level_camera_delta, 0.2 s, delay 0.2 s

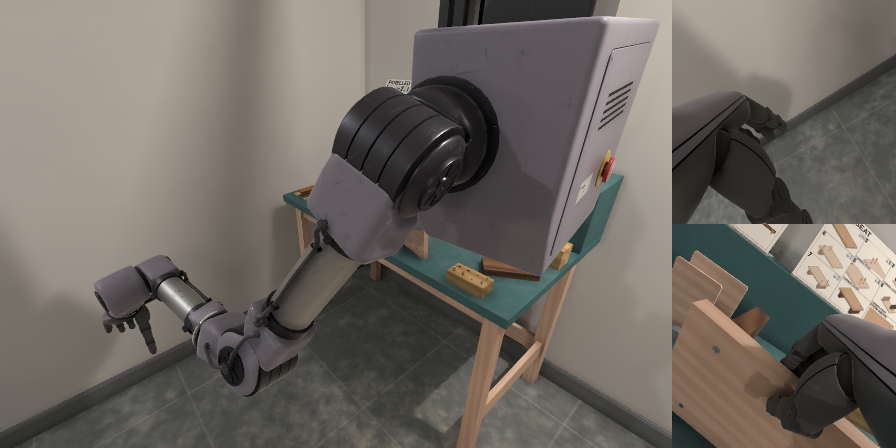R 181 508 1122, 26 94 23, 76 -34 55, 11, tips 17 35 123, 22 62 125, 5 59 125, -12 58 121, -31 63 109. L -475 580 579, 0 100 0, 70 0 -72, 96, tips 15 12 123, 26 -105 124, 5 -106 125, -16 -106 122, -40 -102 103. Base. Camera 669, -2 47 88, 100 4 0

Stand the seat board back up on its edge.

R543479526497501503489t506544473i497471485m500485492r501495497l500499500 L500500501 B500500500
